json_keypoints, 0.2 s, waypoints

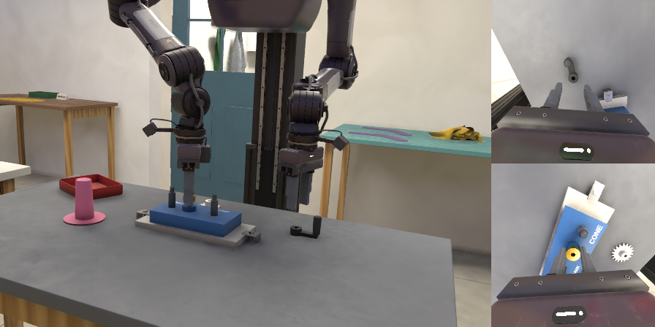R 419 18 77, 0 0 -100, -86 -52 0, 26. L 320 239 77, 0 -1 -100, 97 -22 0, 42. Base. Camera 1228 546 362, -88 -43 -21, -44 89 5
{"right": {"points": [419.2, 17.1, 196.6, 439.2, 29.5, 76.7, 399.4, 5.6, 76.6]}, "left": {"points": [319.9, 240.0, 197.0, 350.1, 232.4, 77.0, 289.3, 246.3, 77.0]}, "base": [0.0, 0.0, 0.000]}

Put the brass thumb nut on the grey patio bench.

{"right": {"points": [418.5, 16.7, 197.2, 426.9, 22.5, 77.2, 410.0, 11.8, 77.2]}, "left": {"points": [319.5, 239.9, 197.1, 349.7, 232.3, 77.1, 288.9, 246.2, 77.1]}, "base": [-0.1, 0.0, 0.000]}
